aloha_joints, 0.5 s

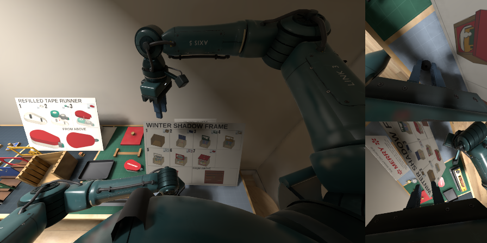R joints 111 22 -100 93 -70 87 13, 452 -51 341, 0 0 -100, -83 56 0, 26. L joints 50 12 -97 105 48 -87 125, 264 -24 12, 0 0 -100, 47 -88 0, 24. Torso joints 495. Base. Head -17 43. Camera 109 -24 608, 70 -21 -68, -29 -96 0
[0.869, 0.210, -1.688, 1.829, 0.842, -1.517, 2.175, 0.21, 1.945, 0.378, -1.742, 1.617, -1.225, 1.525, 0.227, 0.24, 0.495, 0.000, 0.000, 0.000, -0.295, 0.751]

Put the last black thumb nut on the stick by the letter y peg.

[0.929, 0.259, -1.620, 1.961, 0.919, -1.610, 2.276, 0.14, 1.944, 0.376, -1.743, 1.617, -1.226, 1.524, 0.228, 0.24, 0.496, 0.000, 0.000, 0.000, -0.295, 0.751]
